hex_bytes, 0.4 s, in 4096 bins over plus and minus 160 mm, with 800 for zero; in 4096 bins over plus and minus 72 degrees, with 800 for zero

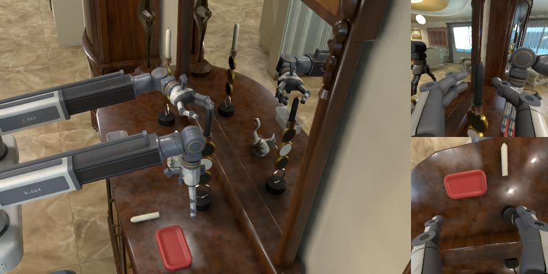R 24 1107 1045, 0 100 0, -23 0 97, 126, tips 0 -75 146, 12 74 147, -12 74 147. L 56 895 1224, 63 0 -78, -78 -1 -63, 42, tips 0 30 146, 12 -29 147, -12 -29 147. Camera 1309, 5 63 77, 100 -7 0

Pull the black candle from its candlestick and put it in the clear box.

8007FF8008008008000008008008008008008008008008007FE8038EA800800800CD18007B280080085C80080085C800
